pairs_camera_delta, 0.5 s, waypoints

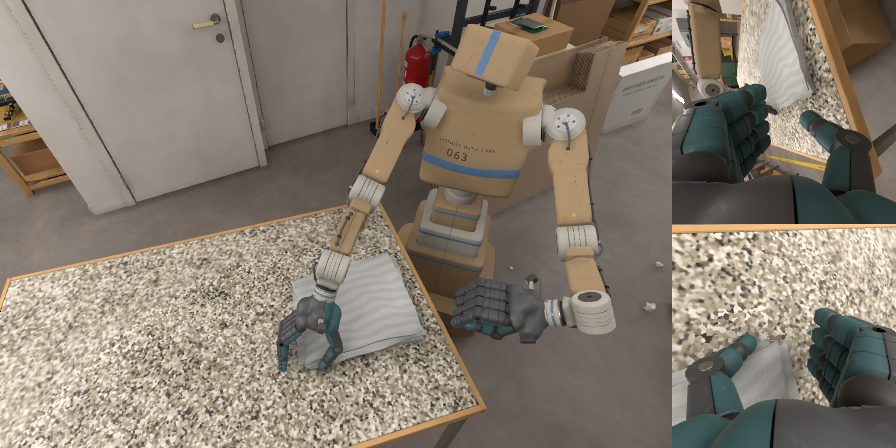R -84 355 1042, -29 94 20, -95 -27 -13, 81, tips 0 -55 180, 43 52 184, 14 52 184, -14 52 184, -43 52 184. L 333 231 985, -80 17 58, 51 70 50, 46, tips 0 37 180, 43 -34 183, 14 -34 183, -14 -34 183, -43 -34 183. Camera 1049, -3 -67 -74

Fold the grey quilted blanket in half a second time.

R: position x=-6 y=+2 z=+4 rotation rx=+0.4 ry=-0.3 rz=+0.3 grip=-1 thumb thumb_x=+0 thumb_y=+1 thumb_z=+0 index index_x=+0 index_y=+1 index_z=+0 middle middle_x=+0 middle_y=+1 middle_z=+0 ring ring_x=+0 ring_y=+1 ring_z=+0 little little_x=+0 little_y=+1 little_z=+0 | L: position x=+0 y=+0 z=+0 rotation rx=+0.0 ry=+0.0 rz=-0.1 grip=+1 thumb thumb_x=+0 thumb_y=+0 thumb_z=+0 index index_x=+0 index_y=+0 index_z=+0 middle middle_x=+0 middle_y=+0 middle_z=+0 ring ring_x=+0 ring_y=+0 ring_z=+0 little little_x=+0 little_y=+0 little_z=+0
